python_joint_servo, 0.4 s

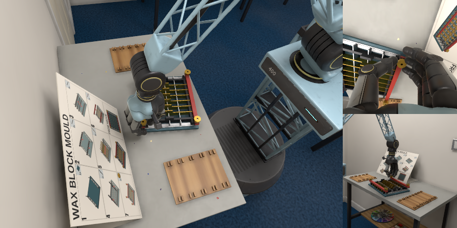R joints 10 37 -1 112 1 31 -6, 661 -112 871, 0 0 -100, 100 -10 0, 17, tips 0 -18 174, 30 15 177, 0 23 178, -30 18 178. Torso joints 505. Camera 836 242 1610, -32 -40 -86, -88 46 11
arm.servo_j([0.175, 0.642, -0.014, 1.952, 0.020, 0.544, -0.107])
arm.gripper.move(0.017)
arm.move_thumb(0.000, -0.018, 0.174)
arm.move_index(0.030, 0.015, 0.177)
arm.move_middle(0.000, 0.023, 0.178)
arm.move_ring(-0.030, 0.018, 0.178)
torso.move(0.505)

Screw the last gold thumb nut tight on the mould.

arm.servo_j([0.000, 0.657, -0.236, 1.952, 0.260, 0.564, 0.536])
arm.gripper.move(0.010)
arm.move_thumb(0.000, -0.022, 0.175)
arm.move_index(0.030, 0.020, 0.178)
arm.move_middle(0.000, 0.017, 0.177)
arm.move_ring(-0.030, 0.019, 0.177)
